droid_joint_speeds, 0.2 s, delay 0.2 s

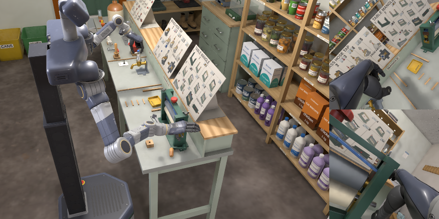R joints 70 49 -123 92 -50 -48 112, 557 -222 138, 65 -1 -76, 76 -10 64, 96, tips 15 -16 121, 21 106 124, 4 111 123, -12 111 120, -28 108 100. L joints 86 60 -54 98 73 -90 -19, 429 439 323, 0 0 -100, -97 26 0, 19, tips 16 -24 125, 14 -72 125, 6 -43 74, -10 -41 66, -21 -39 60. Torso joints 693. Base. Camera 48 -1355 1243, 25 75 -61, 96 -29 2

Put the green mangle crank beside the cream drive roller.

[0.10, 0.05, -0.05, 0.08, 0.01, 0.02, 0.00, 0.00, 0.000, 0.000, 0.000, 0.000, 0.000, 0.000, 0.000, 0.000, 0.000, 0.000, 0.000, 0.000, 0.000, 0.000, 0.000, 0.00, 0.00, 0.00, 0.01, 0.00, 0.00, 0.00, 0.80, 0.000, 0.000, 0.000, 0.000, 0.000, 0.000, 0.000, 0.000, 0.000, 0.000, 0.000, 0.000, 0.000, 0.000, 0.000, 0.000, 0.000, 0.000, 0.00]
